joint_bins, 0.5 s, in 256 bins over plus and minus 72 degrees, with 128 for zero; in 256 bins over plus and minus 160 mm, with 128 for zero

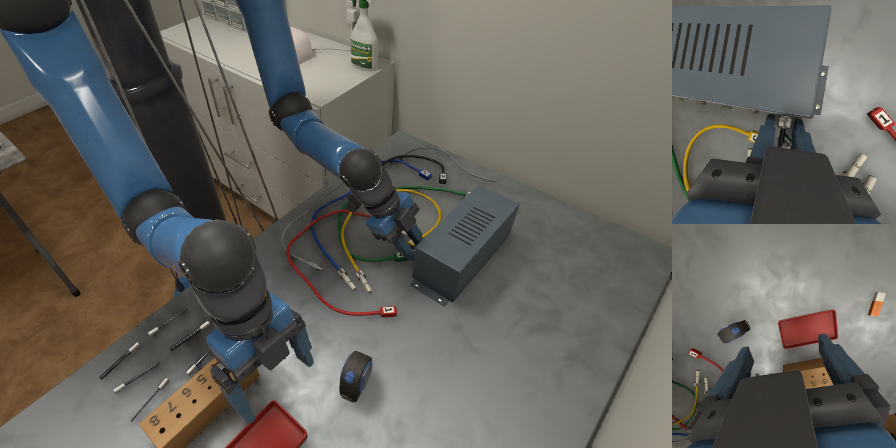R joints 11 31 94 0 -112 -6, 618 -316 989, 22 -4 -98, -7 -100 3, 94. L joints -22 12 92 -21 -82 14, 583 103 852, 47 21 -86, -5 -97 -26, 26. Torso joints 685. Base. Camera 868 -449 1553, -47 52 -71, 77 63 -5

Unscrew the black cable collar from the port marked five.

128 128 128 128 128 128 255 105 147 68 54 116 143 71 128 128 128 128
